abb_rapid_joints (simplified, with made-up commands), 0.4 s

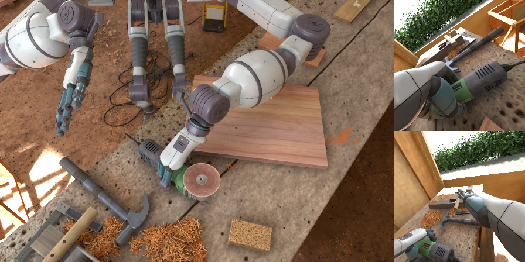R joints 98 48 -44 136 -143 98 -61, 711 -122 204, 47 54 -70, 75 -66 0, 35, tips 73 128 92, 37 178 120, 6 189 126. L joints 120 42 -82 99 76 -57 16, 826 60 26, 0 -1 -100, -72 69 0, 50, tips 20 -25 153, 30 -95 155, 6 -96 155. Torso joints 243. Camera 1290 72 865, -58 6 -81, 9 100 1
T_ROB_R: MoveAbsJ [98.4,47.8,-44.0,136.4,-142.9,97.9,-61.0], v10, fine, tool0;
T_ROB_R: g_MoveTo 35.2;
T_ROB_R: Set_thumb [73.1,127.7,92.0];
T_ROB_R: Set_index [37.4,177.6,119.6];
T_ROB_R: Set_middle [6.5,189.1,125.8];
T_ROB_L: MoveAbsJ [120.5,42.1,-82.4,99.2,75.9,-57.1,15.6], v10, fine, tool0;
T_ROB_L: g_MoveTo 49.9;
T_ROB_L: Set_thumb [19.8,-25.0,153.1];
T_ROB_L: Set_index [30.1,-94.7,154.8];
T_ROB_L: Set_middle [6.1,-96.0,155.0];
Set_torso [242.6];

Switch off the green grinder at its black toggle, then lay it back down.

T_ROB_R: MoveAbsJ [98.4,47.8,-44.0,136.5,-142.9,97.9,-61.0], v10, fine, tool0;
T_ROB_R: g_MoveTo 35.0;
T_ROB_R: Set_thumb [71.9,128.2,91.9];
T_ROB_R: Set_index [37.4,177.7,118.6];
T_ROB_R: Set_middle [6.3,189.4,125.3];
T_ROB_L: MoveAbsJ [120.5,42.1,-82.2,99.3,75.8,-57.2,15.6], v10, fine, tool0;
T_ROB_L: g_MoveTo 52.2;
T_ROB_L: Set_thumb [19.8,-23.8,153.1];
T_ROB_L: Set_index [30.1,-95.6,154.8];
T_ROB_L: Set_middle [6.1,-96.9,154.9];
